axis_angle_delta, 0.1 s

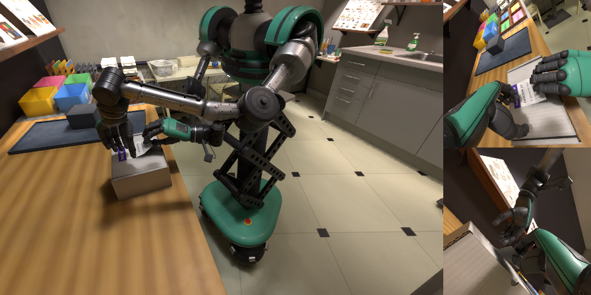R 501 62 927, 71 -53 -46, 52 -4 85, 0, tips 15 46 123, 21 56 124, 5 58 123, -13 55 121, -27 57 109. L 570 97 947, -1 14 -99, -11 98 14, 57, tips 15 -11 124, 21 -83 125, 4 -83 125, -12 -83 122, -28 -86 109. Base. Camera 630 656 1291, -47 -68 -57, -82 57 0

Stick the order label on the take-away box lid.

right position: 0.0 0.0 -0.1; rotation: 0.47 0.84 -0.29 0.2; thumb: 0.1 1.0 -0.4; index: 0.0 -0.7 -0.2; middle: 0.0 -0.3 -0.1; ring: 0.0 0.0 0.0; little: 0.0 0.0 0.0
left position: -0.3 -1.5 -0.9; rotation: -0.71 -0.66 0.24 0.1; gripper: 5.7; thumb: 0.0 0.0 0.0; index: 0.0 0.0 0.0; middle: 0.0 0.0 0.0; ring: 0.0 0.0 0.0; little: 0.0 -0.1 0.0
base: 0.0 0.0 0.0
